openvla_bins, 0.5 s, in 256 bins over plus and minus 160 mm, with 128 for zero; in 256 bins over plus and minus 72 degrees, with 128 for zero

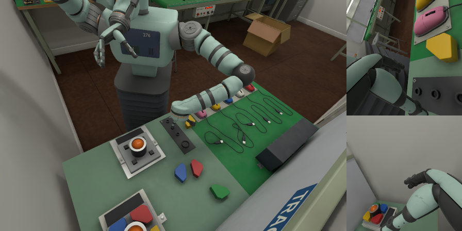R -162 -169 476, 41 91 0, -83 38 -41, 81, tips 13 -10 103, 18 89 104, 3 90 105. L 8 11 842, -29 56 77, -20 75 -63, 81, tips 13 11 103, 18 -88 105, 4 -89 105. Base. Camera 742, 9 -62 -78

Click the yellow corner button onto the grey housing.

128 129 128 128 128 128 255 128 128 128 128 128 128 128 128 128 128 129 128 128 128 128 255 128 128 128 128 128 128 128 128 128 117 124 139
